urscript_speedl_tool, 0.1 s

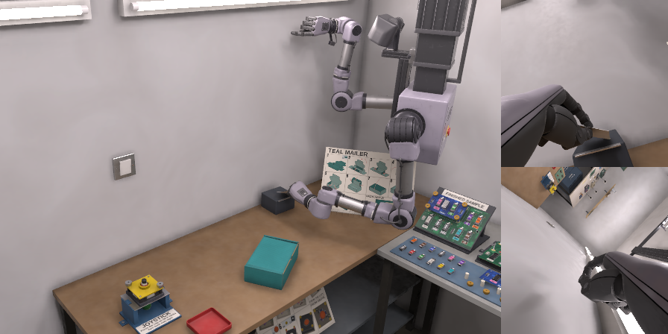R 204 296 2163, -95 -7 30, -30 5 -95, 0, tips 32 78 95, 26 110 121, 5 40 64, -11 38 59, -27 36 54. L 219 991 1981, -27 55 79, 52 77 -36, 0, tips 14 -41 124, 21 -51 125, 5 -44 66, -12 -42 58, -27 -39 53. Base. Camera 1119, 1 40 92, 100 -2 0

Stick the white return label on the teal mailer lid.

speedl(in_tool([0.000, 0.000, 0.000, 0.00, 0.00, 0.00]), a=5) # right
rq_move(255) # right
set_thumb([0.000, 0.000, 0.000]) # right
set_index([0.000, 0.000, 0.000]) # right
set_middle([0.000, 0.000, 0.000]) # right
set_ring([0.000, 0.000, 0.000]) # right
set_little([0.000, 0.000, 0.000]) # right
speedl(in_tool([0.037, 0.007, -0.119, 0.00, 0.00, 0.00]), a=5) # left
rq_move(255) # left
set_thumb([0.000, 0.000, 0.000]) # left
set_index([0.000, 0.000, 0.000]) # left
set_middle([0.000, 0.000, 0.000]) # left
set_ring([0.000, 0.000, 0.000]) # left
set_little([0.000, 0.000, 0.000]) # left
set_base([0.000, 0.000, 0.00])
